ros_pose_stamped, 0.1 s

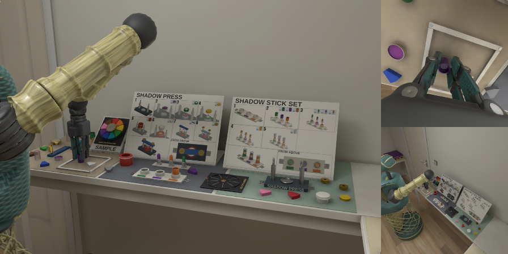R 487 158 35, -1 1 -100, 45 -89 -2, 25. Base. Camera -273 -1293 584, 67 69 -27, 71 -70 -1
pose: {position: {x: 0.4873, y: 0.1579, z: 0.0348}, orientation: {x: -0.973, y: -0.229, z: 0.005, w: 0.007}}
gripper: {position: 0.0246}
base: {forward: 0.0000, left: 0.0000, turn_left: 0.000}

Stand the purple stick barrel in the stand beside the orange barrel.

pose: {position: {x: 0.4873, y: 0.1579, z: 0.0349}, orientation: {x: -0.973, y: -0.229, z: 0.004, w: 0.007}}
gripper: {position: 0.0177}
base: {forward: 0.0002, left: 0.0000, turn_left: 0.000}
